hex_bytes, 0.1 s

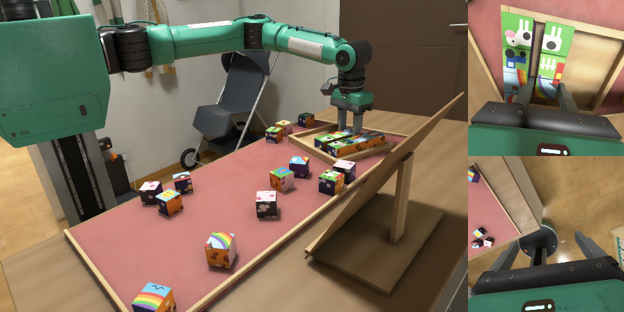R -500 55 373, 0 100 0, -89 0 -46, 110. L 286 334 831, 0 100 1, -38 -1 92, 46. Base. Camera 385, -4 41 91, 99 11 0

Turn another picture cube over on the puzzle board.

8008008008008008000008087FF7FA800800800949800800800
